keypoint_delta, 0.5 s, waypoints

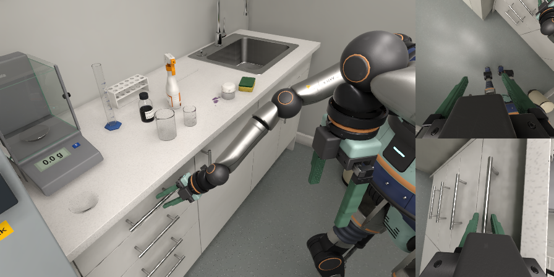R -168 714 622, -79 61 11, -53 -76 38, 28. L 185 357 311, 0 100 0, -15 0 99, 80. Camera 749, -2 60 80, 100 3 0

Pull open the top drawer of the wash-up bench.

R498502500484478511513519490 L500500500
